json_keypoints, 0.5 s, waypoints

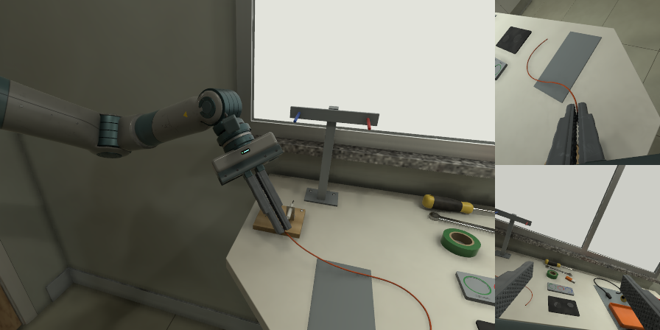R 508 -449 287, 87 49 -7, 49 -83 25, 128. L 620 7 59, 18 -66 -73, -95 8 -30, 4. Camera 364 -347 407, 41 79 -46, 89 -46 0
{"right": {"points": [403.5, -507.7, 295.6, 471.2, -387.0, 268.7, 544.1, -510.4, 305.4]}, "left": {"points": [598.7, 87.0, 146.6, 608.3, 8.4, 55.6, 631.4, 6.4, 62.9]}}

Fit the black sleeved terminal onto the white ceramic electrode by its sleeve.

{"right": {"points": [403.4, -507.3, 295.7, 471.1, -386.7, 268.8, 544.0, -510.1, 305.6]}, "left": {"points": [608.3, 103.3, 132.0, 616.7, 17.6, 47.8, 632.0, 10.7, 58.7]}}
